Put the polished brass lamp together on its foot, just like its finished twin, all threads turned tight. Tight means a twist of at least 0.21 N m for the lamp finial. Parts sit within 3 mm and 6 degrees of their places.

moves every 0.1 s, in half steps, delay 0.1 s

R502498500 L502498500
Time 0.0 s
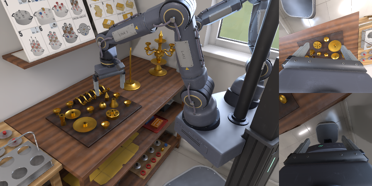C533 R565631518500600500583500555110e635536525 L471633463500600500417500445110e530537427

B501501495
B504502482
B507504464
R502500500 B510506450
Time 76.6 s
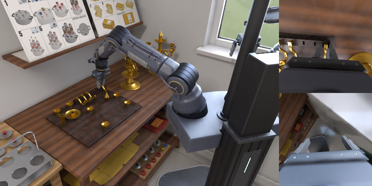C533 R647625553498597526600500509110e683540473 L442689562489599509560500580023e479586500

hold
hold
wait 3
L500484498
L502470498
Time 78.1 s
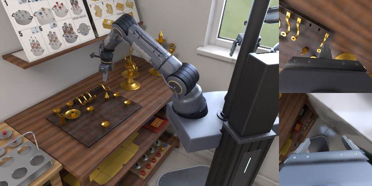C533 R647625553498597526600500509110e683541473 L450676559487599504523500597000e486573499

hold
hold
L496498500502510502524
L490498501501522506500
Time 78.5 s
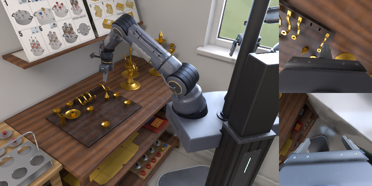C533 R647625554498597526600500509110e683541473 L449676559486599504525499597000e486573499

L480504504503540512500
L475510506507552515500
L478512504507546511500
L486510503505530507500
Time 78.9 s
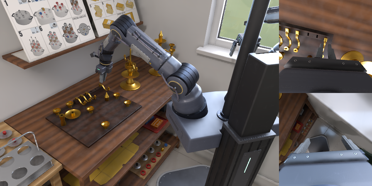C533 R647625553498597526600500509110e683541473 L445678560481597513554500584024e483574496

L494506503502516504500
hold
hold
hold
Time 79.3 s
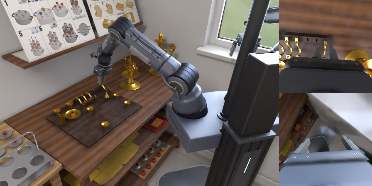C533 R647625553498597526600500509110e683541473 L444679560480597515560500580024e482575495

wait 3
L500506498
L498514500500500498500
L496524502498498496500
L494530503
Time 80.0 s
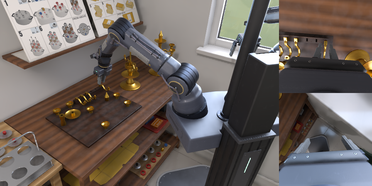C533 R647625553498597526600500509110e683541473 L443682561481597514560500580024e481578496

L494526503
L496518500500500500500
hold
hold
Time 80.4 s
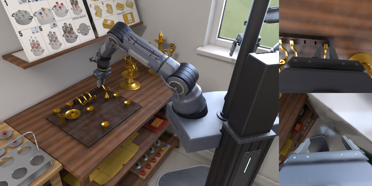C533 R647625553498597526600500509110e683541473 L442687561482597514559500580024e480581498

L502498500500500500476
hold
hold
hold
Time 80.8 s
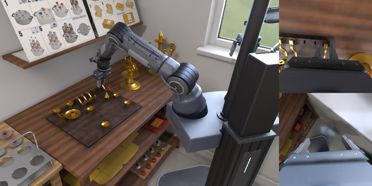C533 R647625553498597526600500509110e683541473 L442687561482597514559500580019e480582498

hold
hold
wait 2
L500484498
L500468498
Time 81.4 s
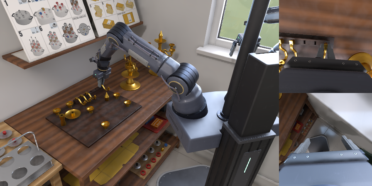C533 R647625553498597526600500509110e683541473 L442687561482597514560500580011e480582498

L504458496
L511458495
L529456489500498500500
L552452483500496500500
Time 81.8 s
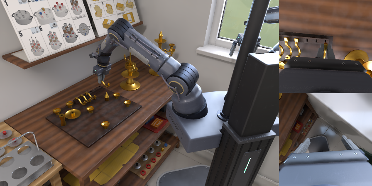C533 R647625553498597526600500509110e683541473 L445677560482597514559499581011e483574495

L572442481498492500500
L584432486498488498500
L587426492498486496500
L586420500498484496500
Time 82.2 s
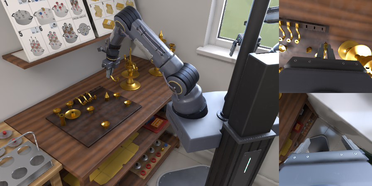C533 R647625553498597526600500509110e683541473 L459666558482598512554499584011e489563492

L584418508498482498500
L581418514498482498500
L580416520498480496500
L578416524498480496500
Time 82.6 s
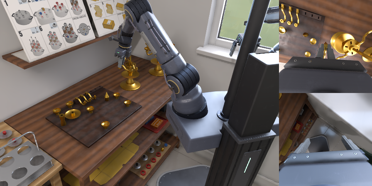C533 R647625554498597526600500509110e683541474 L479646560482598508540499591011e502550488

L579418532498478496500
L577426538498476496500
L564452540498476496500
L550482543498480496500
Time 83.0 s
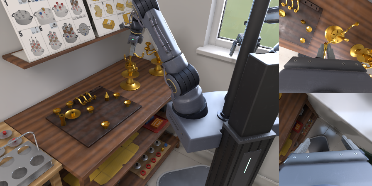C533 R647625554498597526600500509110e683541474 L494632568484599504524500597011e508548492

L532518547500482496500
L515548550500484498500
L498570544500488498500
L486580539500492498500
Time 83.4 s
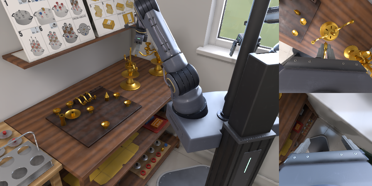C533 R647625554498597526600500509110e683541474 L499638578485599502513500599011e509552501

L484564525
L491540513502498500500
L495516506
hold
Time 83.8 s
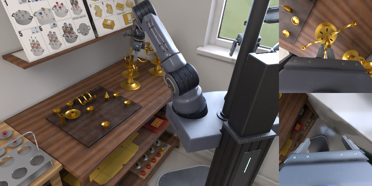C533 R647625553498597526600500509110e683541473 L496651583486599502510500600011e507560511

L500498498
hold
hold
hold
L500498498
hold
hold
L500498496
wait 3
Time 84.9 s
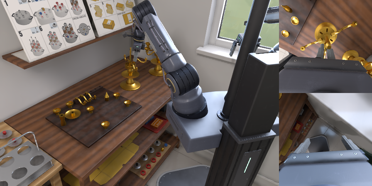C533 R647625554498597526600500509110e683541473 L496651583486599502510500600011e507560510

L500506500
L502512500
L500516500
L500514498
hold
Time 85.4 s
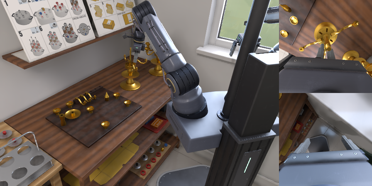C533 R647625554498597526600500509110e683541473 L496653583486599502510500600011e506561511

hold
hold
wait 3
L500504498
L500510498
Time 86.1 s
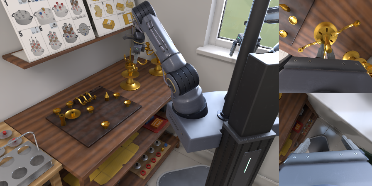C533 R647625554498597526600500509110e683541473 L496655583486599502510499599011e506562512

L500512498
L500510498
hold
L500500498
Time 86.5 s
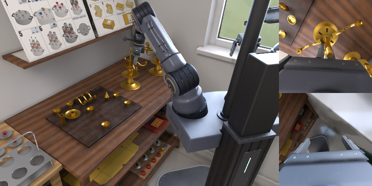C533 R647625554498597526600500509110e683541473 L496657583486599502510500600011e506562513

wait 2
L500498498500500500510
L500498498500502500507
hold
L500500498500500500500
hold
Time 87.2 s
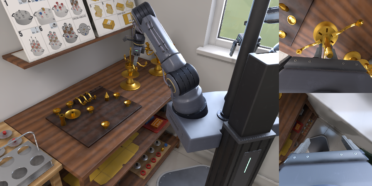C533 R647625554498597526600500509110e683541473 L496657583486599502511500599021e506563513

hold
hold
hold
hold
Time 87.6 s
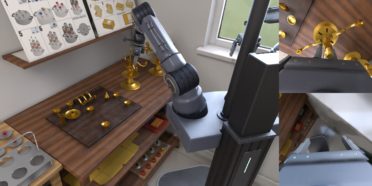C533 R647625554498597526600500509110e683541473 L496657583486599502510500599018e506563513

hold
hold
L502482496
L509464495
L521446488
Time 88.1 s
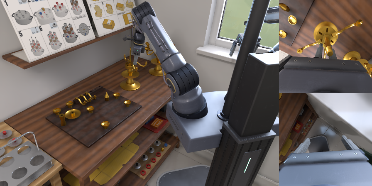C533 R647625554498597526600500509110e683541473 L496654583486599502510500599018e506561511

L534436477498500500500
L547420466
L556412457
L558412457
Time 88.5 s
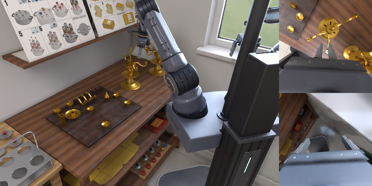C533 R647625554498597526600500509110e683541473 L504640578486599501510500599018e509554506

L554420461
L541440472
L524464480
L511482491
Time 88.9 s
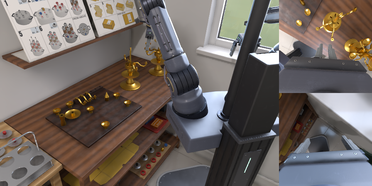C533 R647625554498597526600500509110e683541474 L515625570486599501510500599018e514545495

hold
hold
hold
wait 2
L498500498
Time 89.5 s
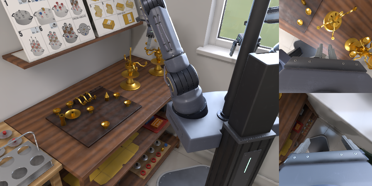C533 R647625554498597526600500509110e683541473 L515624570486599501510501599018e515545495

L488506497502502498500
L470518495502506498500
L449532491502510498500
L429544487502514498500
